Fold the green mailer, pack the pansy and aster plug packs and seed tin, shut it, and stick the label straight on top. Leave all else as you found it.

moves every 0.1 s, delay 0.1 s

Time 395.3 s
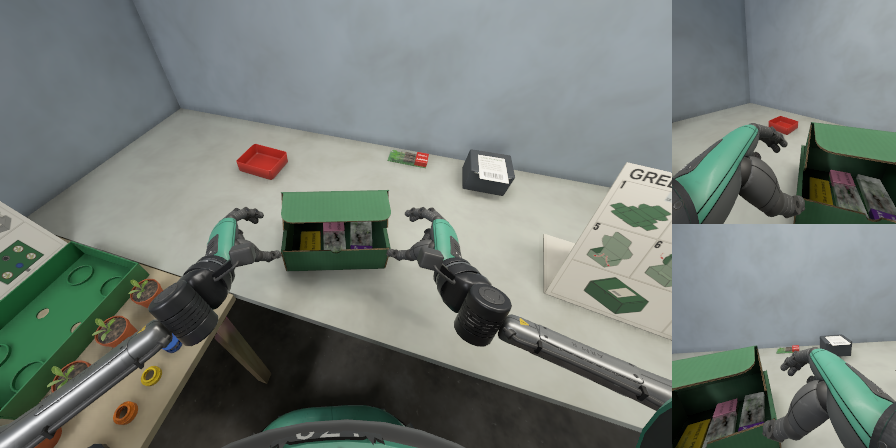C550 R532606335450569552547471583075t515502624i524592626m507592625r490540566l479539560e615565243 L460601333545573551547528417073t515497624i524409625m506410625r490460566l478461560e386578231 E497546

R517484514489486486500 L479473503489513516500
R519481520491486487500 L478466499491512516500
R520481531494485489500 L487464491493513517500
R518487539496484492500 L500467486493513518500
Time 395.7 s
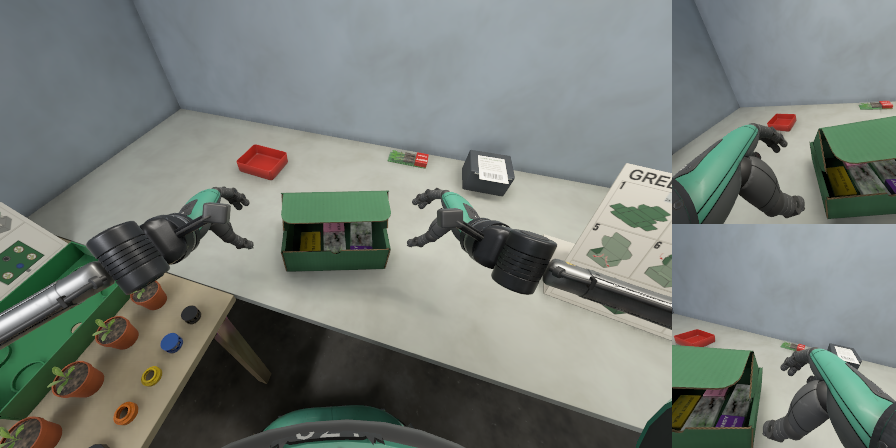C550 R539599341457584533524476594075t515502624i524592626m507592625r490540566l479539560e620552249 L452590333534589532525524406073t515497624i524409625m506410625r490460566l478461560e376561238 E497546

R510501545498482494500 L523475492494511516500
R501515547499480494500 L545482502496509513500
R494525548498479494500 L560488510497508510500e550535566
R492528547498479493500 L564490513497506508500e556523566
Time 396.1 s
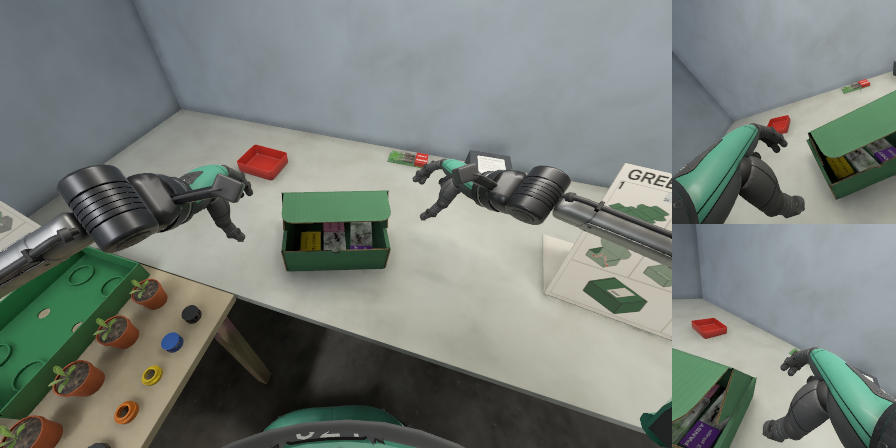C550 R542601359459589518496478597075t515502624i524592626m507592625r490540566l479539560e615556261 L462581330518596522505521402073t515497624i524409625m506410625r490460566l478461560e388569258 E497546

R491529545499479493500 L564491514498505507500
R490528542499479492500 L563491513498505506500
R485529532499478492500 L562492512498505506500
R478529519499478492500 L562491513499505506500
